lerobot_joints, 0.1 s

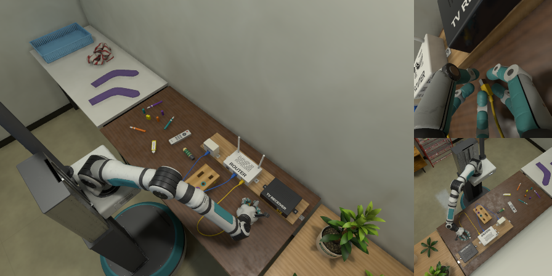R joints 63 68 72 67 57 73, 535 -498 794, 73 26 -63, -68 18 -71, 30, tips 0 -23 146, 22 -7 147, 13 19 146, -14 17 146, -22 -7 147. Torso joints 676. Base. Camera 66 -733 2049, 39 46 -80, 72 -70 -5
{"j1.pos": 62.7, "j2.pos": 68.2, "j3.pos": 71.5, "j4.pos": 66.8, "j5.pos": 56.7, "j6.pos": 73.3, "grip.pos": 19, "thumb_x.pos": 0.0, "thumb_y.pos": -23.4, "thumb_z.pos": 146.4, "index_x.pos": 22.3, "index_y.pos": -7.2, "index_z.pos": 146.7, "middle_x.pos": 13.3, "middle_y.pos": 19.1, "middle_z.pos": 146.5, "ring_x.pos": -14.0, "ring_y.pos": 17.1, "ring_z.pos": 146.3, "little_x.pos": -21.9, "little_y.pos": -7.2, "little_z.pos": 146.7, "t1.pos": 675.9, "forward.pos": 0.0, "left.pos": 0.0, "turn_left.pos": 0.0}

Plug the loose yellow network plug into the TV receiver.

{"j1.pos": 62.6, "j2.pos": 68.3, "j3.pos": 71.9, "j4.pos": 67.3, "j5.pos": 56.3, "j6.pos": 72.7, "grip.pos": 19, "thumb_x.pos": 0.0, "thumb_y.pos": -23.1, "thumb_z.pos": 147.0, "index_x.pos": 22.8, "index_y.pos": -6.9, "index_z.pos": 146.8, "middle_x.pos": 13.4, "middle_y.pos": 19.4, "middle_z.pos": 146.6, "ring_x.pos": -13.8, "ring_y.pos": 18.8, "ring_z.pos": 146.9, "little_x.pos": -21.9, "little_y.pos": -6.9, "little_z.pos": 146.7, "t1.pos": 675.9, "forward.pos": 0.0, "left.pos": 0.0, "turn_left.pos": 0.0}
